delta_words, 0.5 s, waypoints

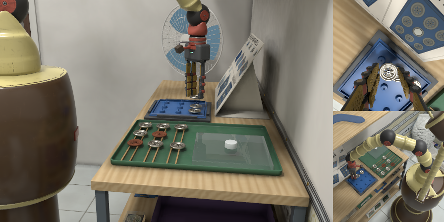R 112 316 1253, 0 100 -1, 57 -1 -82, 42. Camera 388, 0 30 95, 100 0 0

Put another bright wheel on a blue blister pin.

R right 6 down 8 away 26 tipaway 1 ccw 2 close 10
